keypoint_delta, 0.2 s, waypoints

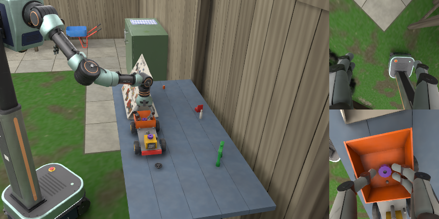R -81 893 1414, 0 100 0, 100 0 7, 34, tips 0 -26 146, 12 25 146, -12 25 147. L -726 788 2087, 0 100 0, 79 0 -61, 126, tips 0 75 145, 12 -74 147, -12 -74 147. Base. Camera 1778, 2 51 86, 100 -4 0

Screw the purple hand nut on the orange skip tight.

R499502500531500461473500539t500500500i500500500m500500500 L500500500500501501500501501 B500500500
